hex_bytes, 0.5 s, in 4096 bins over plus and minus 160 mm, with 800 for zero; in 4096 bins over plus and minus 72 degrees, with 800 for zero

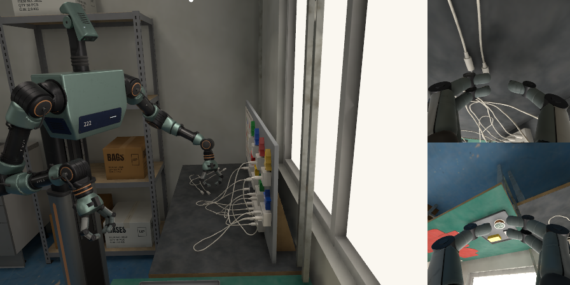R -385 563 910, 34 93 -16, 43 0 90, 22, tips 0 -20 129, 12 19 131, -12 19 131. L -31 700 1599, 8 97 -24, 95 0 32, 26, tips 0 23 130, 12 -20 131, -12 -20 131. Base. Camera 740, -1 27 96, 100 3 0

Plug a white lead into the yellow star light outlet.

8058007FC800800800D2C80080080080080080080080080081A6A57E97CE7FF72685180088785180074F84A80074F84A800800800
